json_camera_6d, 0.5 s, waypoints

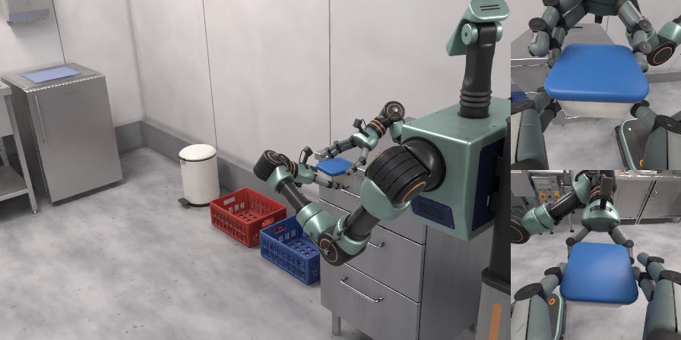R 261 -19 1695, -72 67 -17, -53 -38 76, 95, tips 0 -50 149, 12 67 147, -12 59 148. L 230 32 1704, 82 18 54, 47 33 -82, 84, tips 0 51 145, 12 -50 147, -12 -50 147. Camera 809, -6 -91 -40
{"right": {"position": [0.261, -0.019, 1.695], "rotation": [-0.441, -0.636, -0.633, -0.530, -0.385, 0.756], "gripper": 0.095, "thumb": [0.000, -0.050, 0.149], "index": [0.012, 0.067, 0.147], "middle": [-0.012, 0.059, 0.148]}, "left": {"position": [0.230, 0.032, 1.704], "rotation": [0.330, -0.926, -0.184, 0.467, 0.330, -0.820], "gripper": 0.084, "thumb": [0.000, 0.051, 0.145], "index": [0.012, -0.050, 0.147], "middle": [-0.012, -0.050, 0.147]}}

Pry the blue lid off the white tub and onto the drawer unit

{"right": {"position": [0.260, -0.026, 1.695], "rotation": [-0.469, -0.664, -0.582, -0.528, -0.318, 0.788], "gripper": 0.080, "thumb": [0.000, -0.027, 0.147], "index": [0.012, 0.067, 0.146], "middle": [-0.012, 0.030, 0.149]}, "left": {"position": [0.231, 0.032, 1.703], "rotation": [0.330, -0.924, -0.192, 0.460, 0.334, -0.823], "gripper": 0.069, "thumb": [0.000, 0.028, 0.143], "index": [0.012, -0.028, 0.145], "middle": [-0.012, -0.029, 0.146]}}
